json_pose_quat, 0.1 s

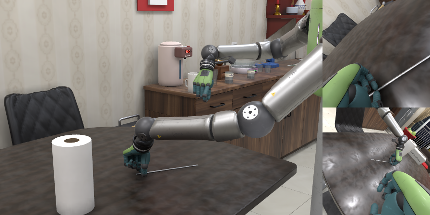R 450 -318 167, 0 1 -100, 18 98 1, 16, tips 17 25 106, 17 69 107, 6 43 74, -10 40 66, -21 39 59. L 651 84 -4, 0 0 -100, -50 86 0, 0, tips 17 -35 106, 19 -54 107, 6 -43 74, -10 -40 65, -21 -39 59. Camera 403 1283 522, 14 -96 -23, -99 -15 0
{"right": {"position": [0.450, -0.318, 0.167], "rotation": [0.000, -0.092, -0.996, -0.004], "gripper": 0.016, "thumb": [0.017, 0.025, 0.106], "index": [0.017, 0.069, 0.107], "middle": [0.006, 0.043, 0.074], "ring": [-0.010, 0.040, 0.066], "little": [-0.021, 0.039, 0.059]}, "left": {"position": [0.651, 0.084, -0.004], "rotation": [0.000, 0.260, -0.965, 0.002], "gripper": 0.000, "thumb": [0.017, -0.035, 0.106], "index": [0.019, -0.054, 0.107], "middle": [0.006, -0.043, 0.074], "ring": [-0.010, -0.040, 0.065], "little": [-0.021, -0.039, 0.059]}}

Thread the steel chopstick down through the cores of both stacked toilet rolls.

{"right": {"thumb": [0.017, 0.025, 0.107], "index": [0.017, 0.068, 0.107], "ring": [-0.010, 0.040, 0.065]}, "left": {"position": [0.652, 0.085, 0.006], "thumb": [0.017, -0.038, 0.106], "index": [0.019, -0.051, 0.107], "middle": [0.006, -0.043, 0.071], "ring": [-0.010, -0.040, 0.062], "little": [-0.021, -0.040, 0.057]}}
